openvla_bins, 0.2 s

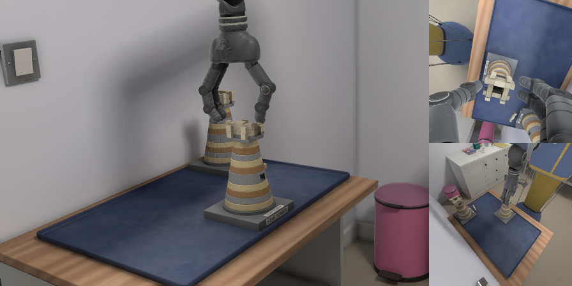R 52 -65 1217, 7 96 27, -89 -6 45, 74, tips 0 -49 176, 15 47 178, -15 47 178. Base. Camera 515, -7 -96 -27

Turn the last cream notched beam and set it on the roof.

132 119 143 127 119 125 124 128 128 128 128 128 128 128 128 128 128 128 128
